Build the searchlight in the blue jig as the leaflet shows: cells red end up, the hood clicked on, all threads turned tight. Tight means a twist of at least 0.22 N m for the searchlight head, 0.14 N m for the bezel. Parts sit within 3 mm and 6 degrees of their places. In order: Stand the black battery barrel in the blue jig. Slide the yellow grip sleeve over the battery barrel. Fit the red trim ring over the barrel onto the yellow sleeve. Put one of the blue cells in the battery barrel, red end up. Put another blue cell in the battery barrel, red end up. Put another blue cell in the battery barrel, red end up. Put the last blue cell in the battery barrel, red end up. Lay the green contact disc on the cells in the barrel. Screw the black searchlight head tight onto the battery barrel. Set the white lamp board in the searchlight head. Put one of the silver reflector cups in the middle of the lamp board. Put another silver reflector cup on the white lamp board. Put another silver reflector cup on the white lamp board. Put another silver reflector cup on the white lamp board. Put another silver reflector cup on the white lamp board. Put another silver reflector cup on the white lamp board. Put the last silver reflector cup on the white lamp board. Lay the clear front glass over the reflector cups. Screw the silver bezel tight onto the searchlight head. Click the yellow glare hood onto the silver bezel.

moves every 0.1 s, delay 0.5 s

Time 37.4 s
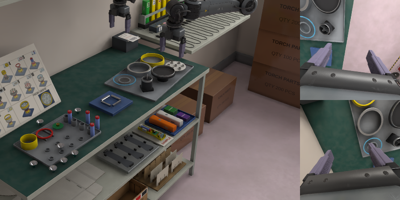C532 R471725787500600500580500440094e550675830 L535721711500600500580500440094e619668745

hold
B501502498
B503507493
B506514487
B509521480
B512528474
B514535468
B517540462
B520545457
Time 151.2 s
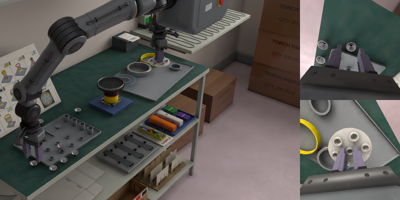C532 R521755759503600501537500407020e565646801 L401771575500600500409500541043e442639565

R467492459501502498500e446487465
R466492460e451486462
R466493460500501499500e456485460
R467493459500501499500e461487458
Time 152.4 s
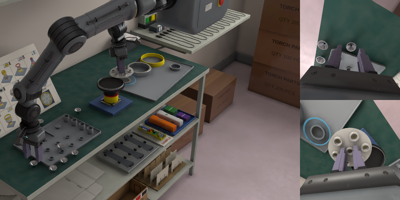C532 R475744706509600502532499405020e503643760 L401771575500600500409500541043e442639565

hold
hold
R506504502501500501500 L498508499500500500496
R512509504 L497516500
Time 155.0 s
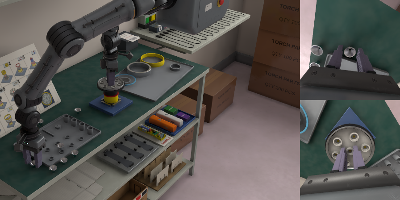C532 R465753692499600501530501405020e499649747 L400778575500600500409500541039e439644569

L501500500500500500497
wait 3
R500501500500500500510
R500501500500500500507
hold
hold
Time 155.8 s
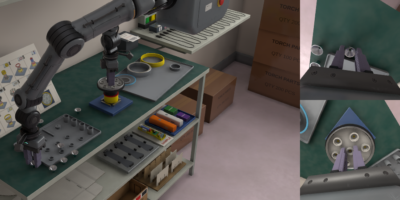C532 R465753692499600501530501405020e499649747 L400778575500600500409500541030e439644569

hold
hold
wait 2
R500488500e498490503 L500490500
R501478503500499500500 L501478502
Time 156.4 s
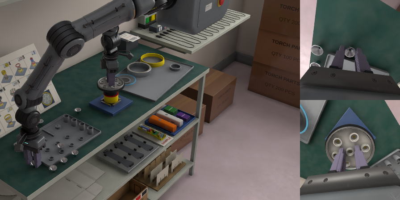C532 R466753692499600501530501405027e499650747 L400778575500600500409500541030e440644569

R506481519500495500500 L506471513
R513491538500491499540 L514470527
R516499550500488499540 L521474540
R516505551500487500540e520488542 L524478544
R517508550500487500540 L524482546
R517509550500487499540 L525484546
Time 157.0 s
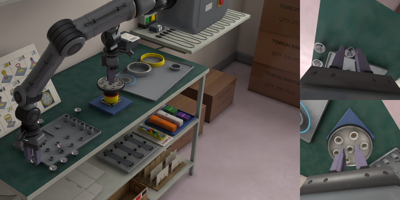C532 R466748692499600500531501405027e499646749 L400773576500600499409500541030e441640566

R516512550499487499527 L525485548
R516514549499488500500e525494530 L525486548
R516516549500488500500 L526487548e487501513
R515518547500487500500e527504524 L525488547e484502518
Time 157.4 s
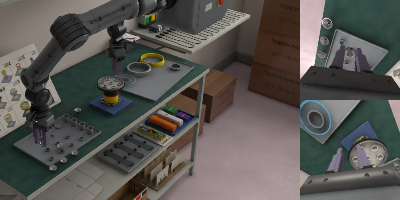C532 R472747711499600500546501411042e506641766 L409762591500600499409500541030e445634560

R515523545500487500500e529513522 L524488547e483505522
R515527541500488500500e528517517 L526489547e481507526
R510527529500490500500e520520509 L526489548e479508531
R505525517500492500500 L526489549e478509536
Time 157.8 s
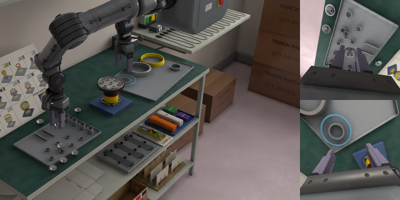C532 R480752733500600499562499422084e517639780 L420755611500600499409500541030e443634562

R502515507 L525490548e479511542
L526491548e480510545
R500500500 L526491549e482509550
L526491548e485509552
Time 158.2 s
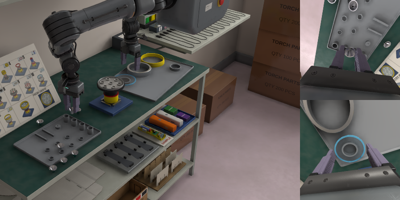C532 R487762753500600499576499435084e529643789 L432749631500600499409500541030e436636572

L526492548e489509556
L526493548e493508558
L526494549501500500500e496500561
L525496547e500495562
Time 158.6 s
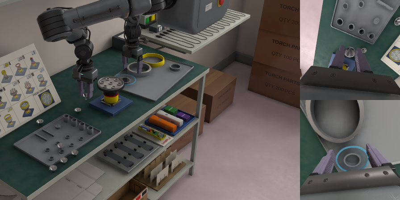C532 R489769757501600499580499441084e532647789 L444745653500600500409500541030e427640590

L521500539e504499551
L515503529
L508502515
hold
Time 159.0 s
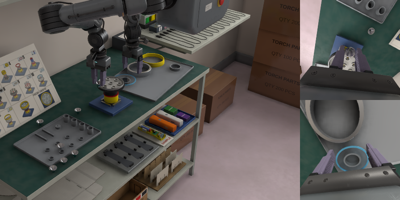C532 R489769757501600499580499440084e532647789 L456741674500600499409500541030e423644615

L500500500
hold
L500501500
L499508500
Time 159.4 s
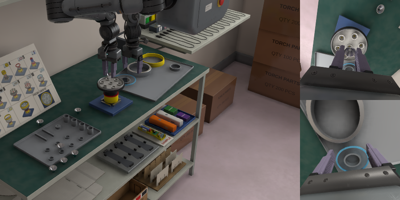C532 R489768757501600499580499440084e532647789 L465741691500600500409500541030e424644637

L499514500
L500515500
L500513500
L500511500
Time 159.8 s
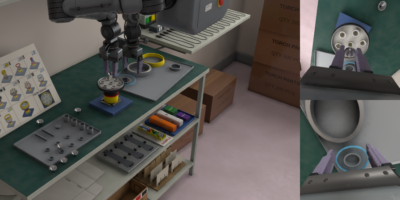C532 R489769757500600499580499440084e532647789 L466741692500600500409500541030e425644638

L500509500
L500505500
hold
hold
